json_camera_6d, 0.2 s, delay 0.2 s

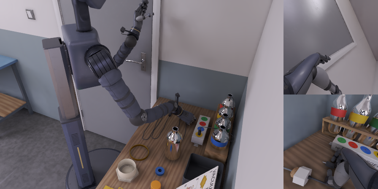R 314 177 1479, 13 51 85, 95 17 -25, 16, tips 17 25 106, 17 69 107, 6 44 74, -10 40 66, -22 39 60. L 39 -507 1249, 77 -50 -40, 34 85 -41, 96, tips 15 12 123, 21 -106 124, 4 -106 125, -13 -107 122, -28 -104 102. Base. Camera 987, 0 -82 -57
{"right": {"position": [0.314, 0.177, 1.479], "rotation": [0.275, -0.840, 0.468, 0.953, 0.173, -0.250], "gripper": 0.016, "thumb": [0.017, 0.025, 0.106], "index": [0.017, 0.069, 0.107], "middle": [0.006, 0.044, 0.074], "ring": [-0.010, 0.040, 0.066], "little": [-0.022, 0.039, 0.060]}, "left": {"position": [0.039, -0.507, 1.249], "rotation": [-0.544, -0.175, -0.821, 0.343, 0.847, -0.408], "gripper": 0.096, "thumb": [0.015, 0.012, 0.123], "index": [0.021, -0.106, 0.124], "middle": [0.004, -0.106, 0.125], "ring": [-0.013, -0.107, 0.122], "little": [-0.028, -0.104, 0.102]}, "base": [0.000, 0.000, 0.000]}

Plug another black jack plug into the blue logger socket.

{"right": {"position": [0.314, 0.179, 1.480], "rotation": [0.275, -0.839, 0.469, 0.952, 0.173, -0.251], "gripper": 0.009, "thumb": [0.018, 0.030, 0.106], "index": [0.018, 0.064, 0.107], "middle": [0.006, 0.044, 0.074], "ring": [-0.010, 0.040, 0.066], "little": [-0.021, 0.039, 0.059]}, "left": {"position": [0.039, -0.507, 1.249], "rotation": [-0.544, -0.175, -0.821, 0.343, 0.847, -0.407], "gripper": 0.096, "thumb": [0.015, 0.012, 0.123], "index": [0.021, -0.106, 0.124], "middle": [0.004, -0.106, 0.125], "ring": [-0.013, -0.107, 0.122], "little": [-0.028, -0.104, 0.102]}, "base": [0.000, 0.000, 0.000]}
